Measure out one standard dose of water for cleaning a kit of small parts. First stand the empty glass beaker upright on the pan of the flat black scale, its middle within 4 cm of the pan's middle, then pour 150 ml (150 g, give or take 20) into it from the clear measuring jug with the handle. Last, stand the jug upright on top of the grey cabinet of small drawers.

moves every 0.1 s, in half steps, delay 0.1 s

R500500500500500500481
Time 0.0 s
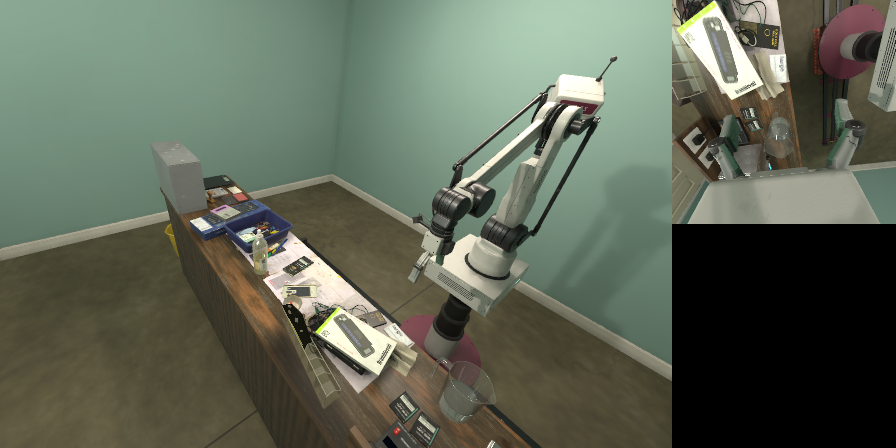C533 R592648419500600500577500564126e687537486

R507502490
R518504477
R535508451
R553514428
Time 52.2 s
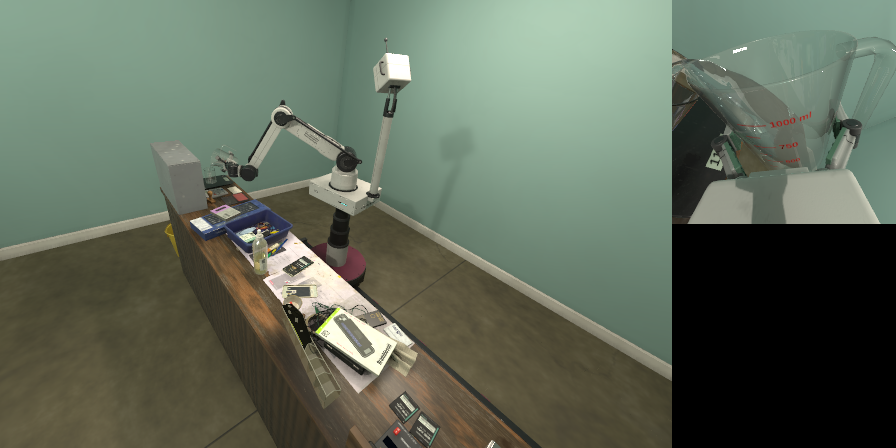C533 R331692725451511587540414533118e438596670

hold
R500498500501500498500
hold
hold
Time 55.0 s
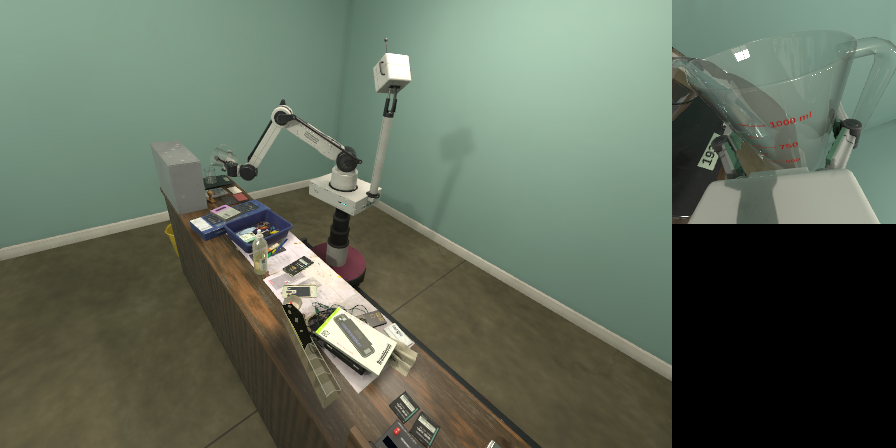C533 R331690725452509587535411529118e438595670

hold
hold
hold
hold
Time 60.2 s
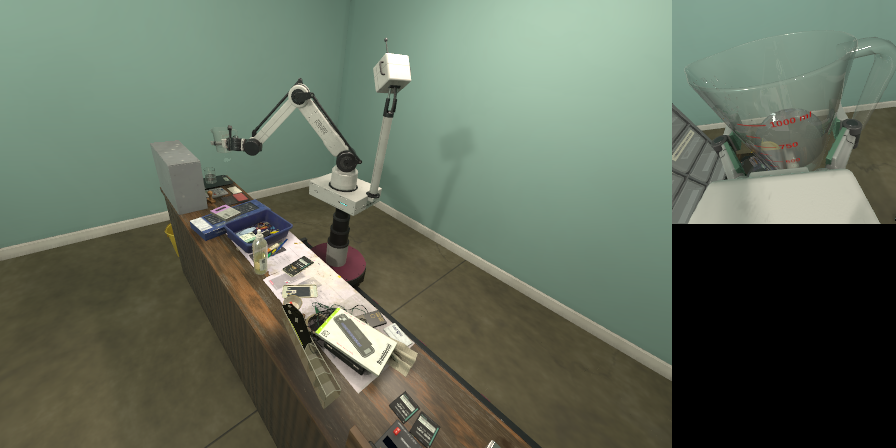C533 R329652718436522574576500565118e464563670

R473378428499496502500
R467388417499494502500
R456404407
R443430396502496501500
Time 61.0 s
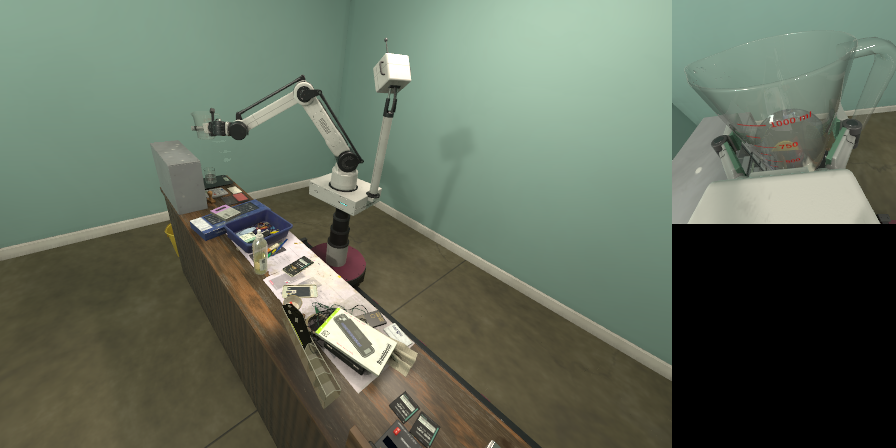C533 R314628689434522572573501568118e468560661

R419502380
R419502380500496500500
R419504380
R420506383500496500500
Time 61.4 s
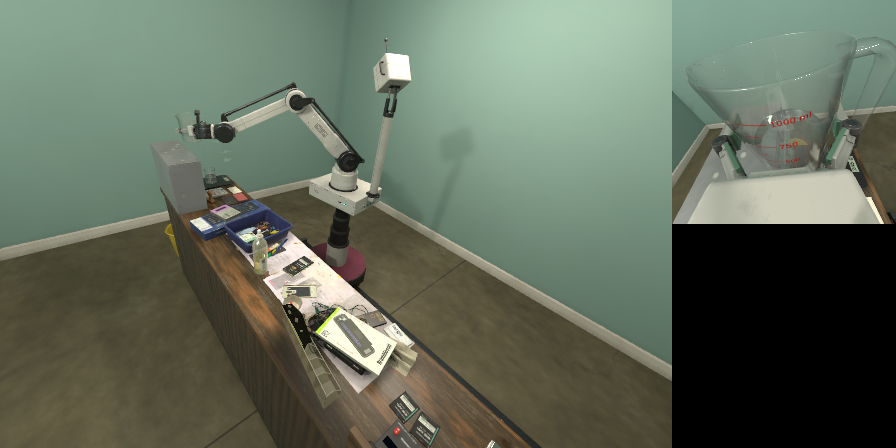C533 R300628669433521571573500569118e459570653

R424512389
R436526408
R450540433499496502500
R468544458
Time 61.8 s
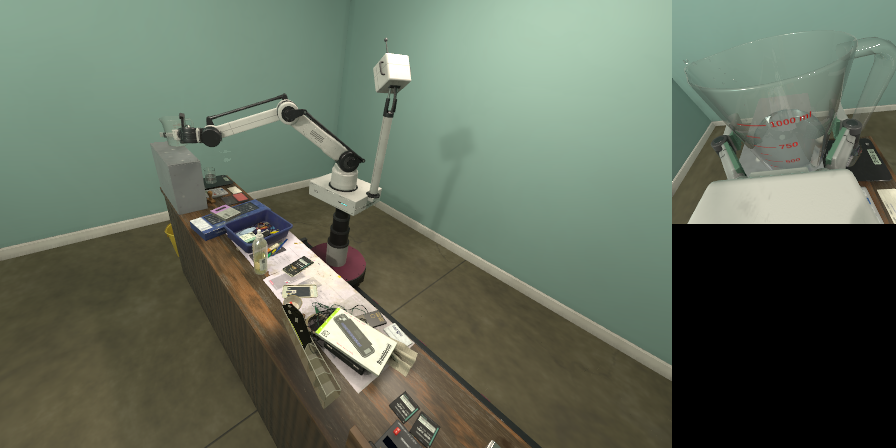C533 R287632651432521570572501570117e448586643

R480540478
R491526490
hold
hold
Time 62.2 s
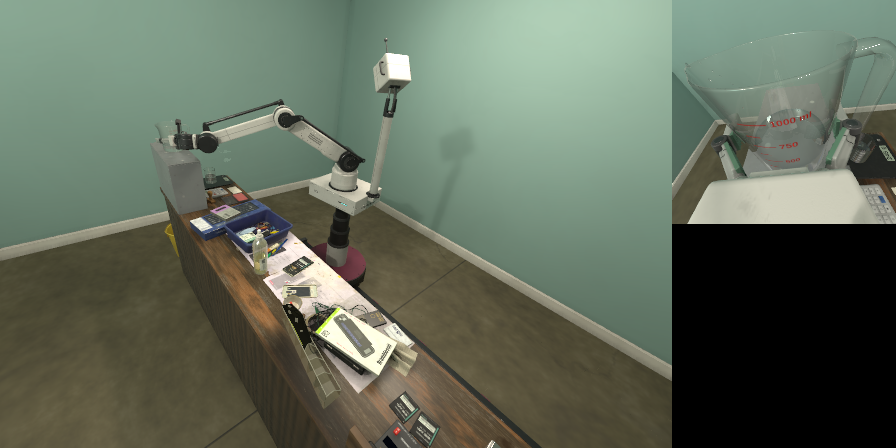C533 R285638648431521569571501571118e445591641

hold
R500500500
R500502500
R500506500
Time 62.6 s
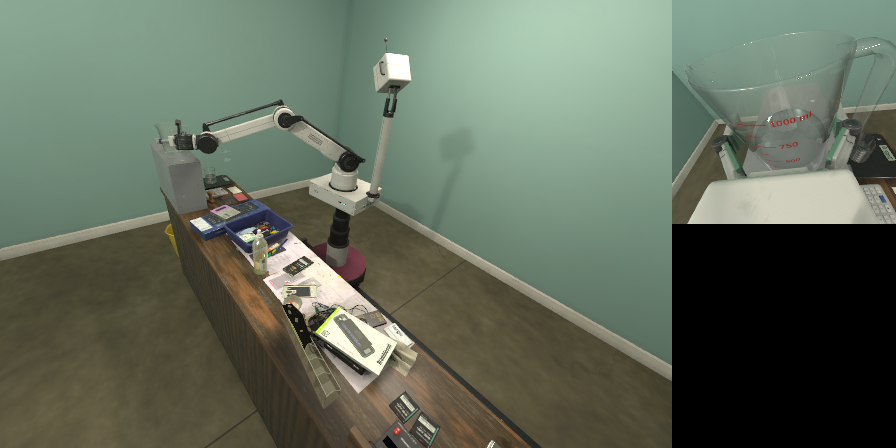C533 R285638648431521569571501571118e445591641

R500510500
R500512500
R502512501
R502512501
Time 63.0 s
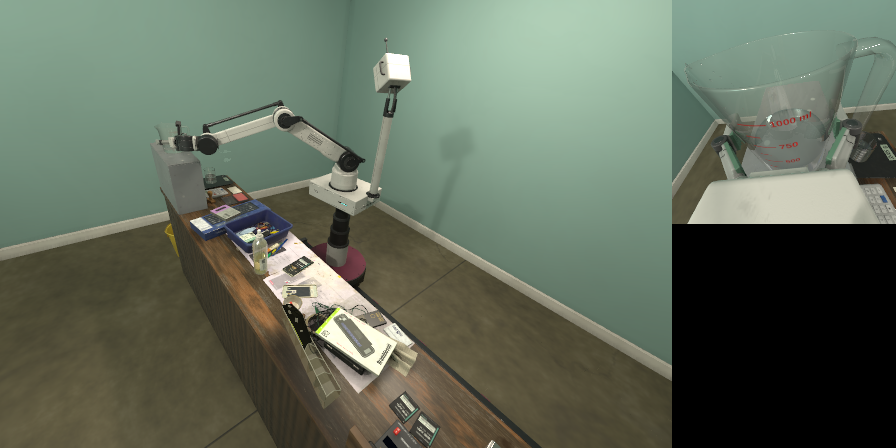C533 R285640648431521569571501571118e445592641

R500498500
hold
hold
hold
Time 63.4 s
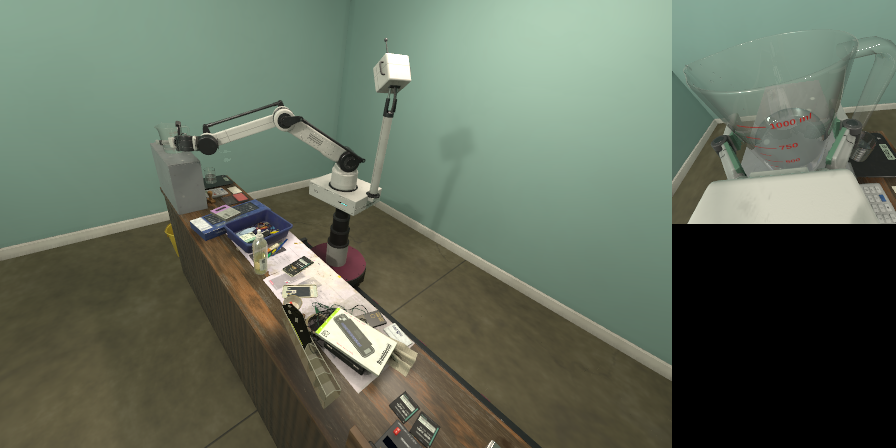C533 R285640648431521569571501571118e445592641

hold
R502498501
R502498501500500500510
hold
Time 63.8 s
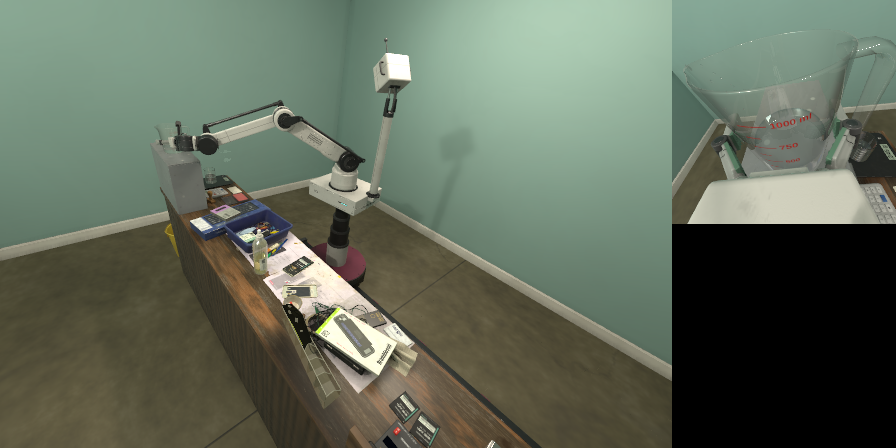C533 R285640648431521569571501571117e445592641

hold
hold
hold
hold
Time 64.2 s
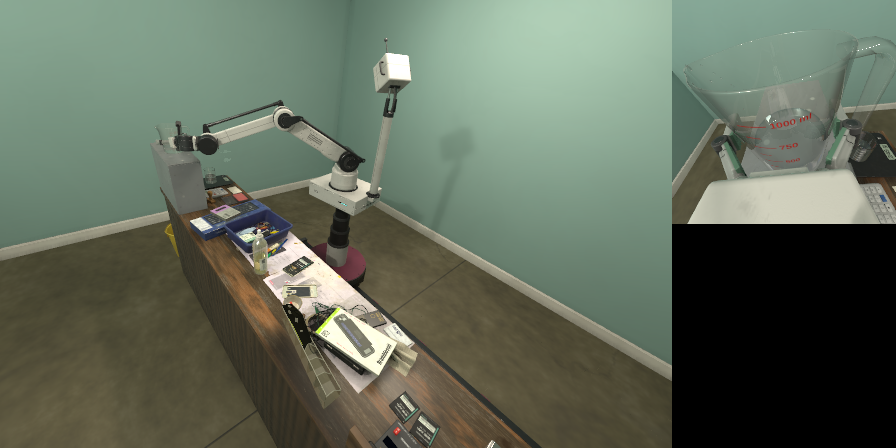C533 R285639648431521569571501571124e445591641

hold
hold
hold
hold
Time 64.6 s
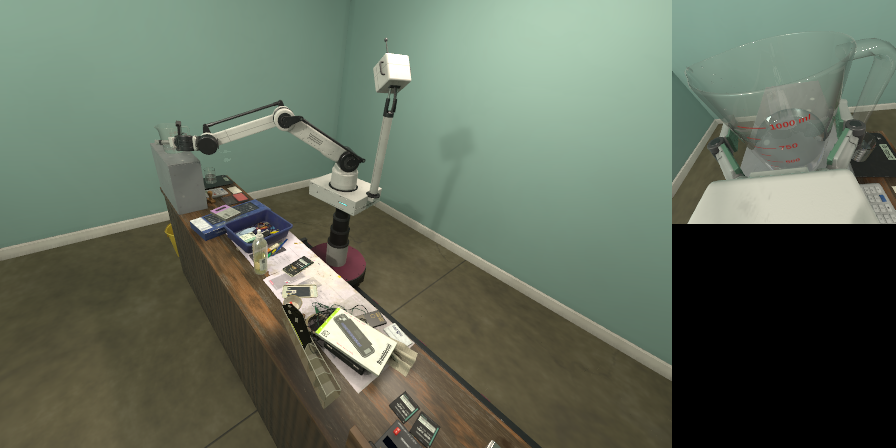C533 R285639648431521569571501571126e445591641

R513498488
R527492474
R548486450
R566480433
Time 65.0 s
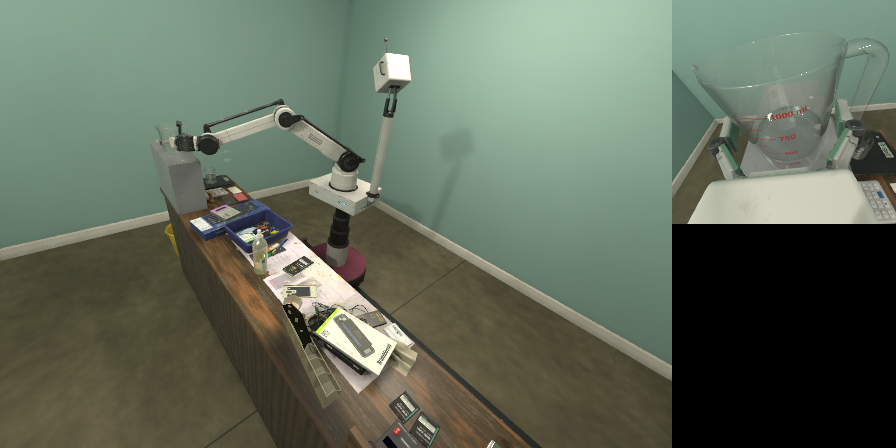C533 R288638644431521569571501571126e447589640

R577476420
R584474416
R582476417
R575478425
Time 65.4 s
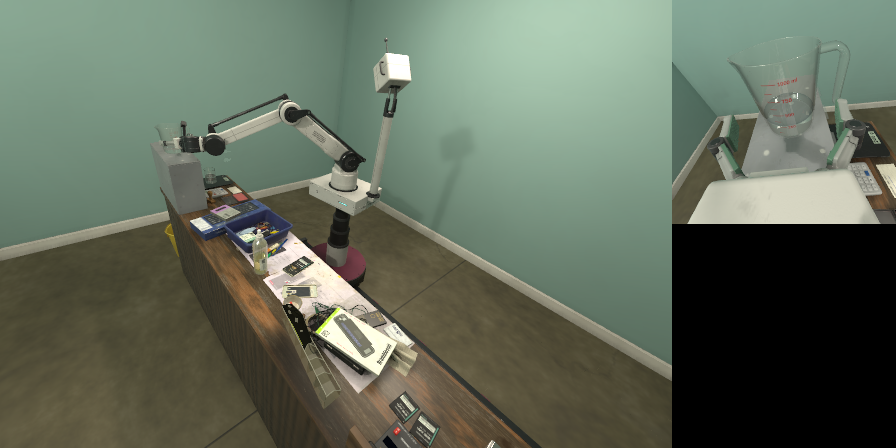C533 R301634631430521569570501571126e455580635

R551484449
R528492472
hold
hold
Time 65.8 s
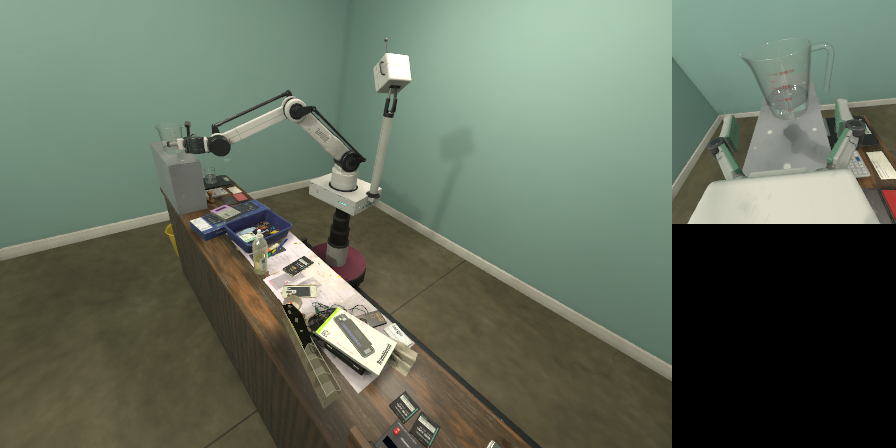C533 R308633625431521569571501571126e459577633

hold
hold
hold
hold
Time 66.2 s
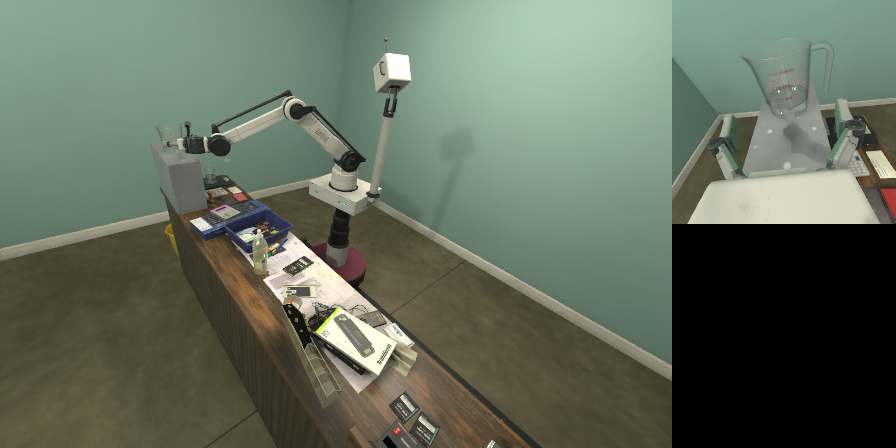C533 R308633625431521569571501571126e459577633

hold
hold
hold
hold
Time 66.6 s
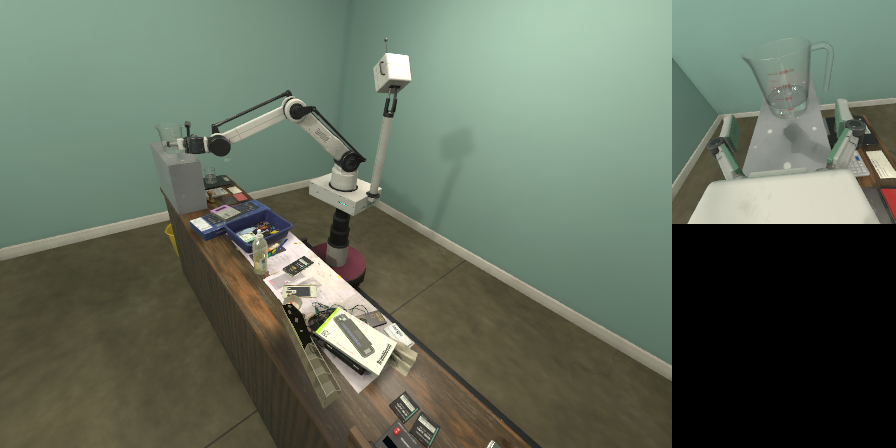C533 R308633625431521569571501571126e459577633

hold
hold
hold
hold
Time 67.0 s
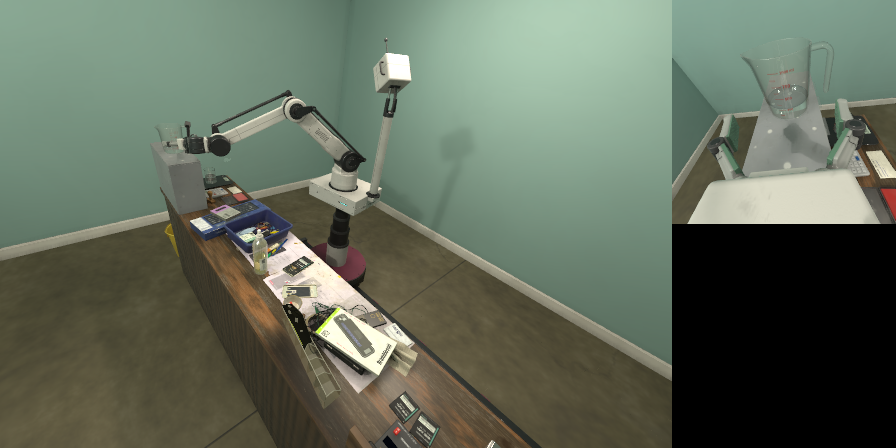C533 R308633625431521569571501571126e459577633

hold
hold
hold
hold
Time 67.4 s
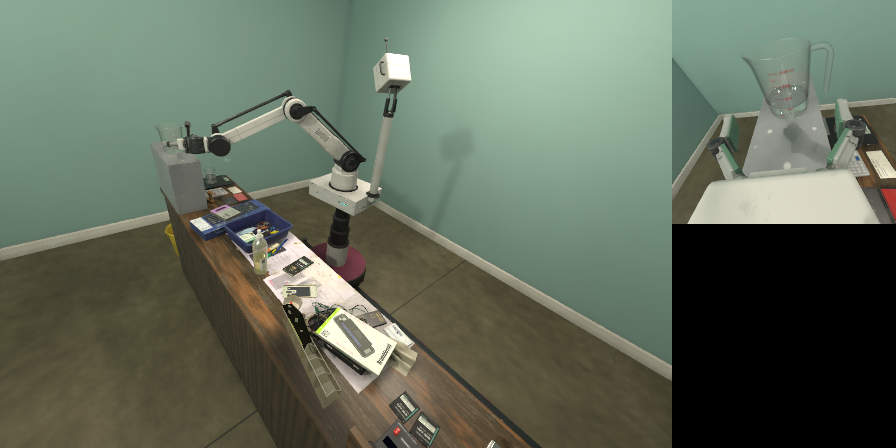C533 R308633625431521569571501571126e459577633

done
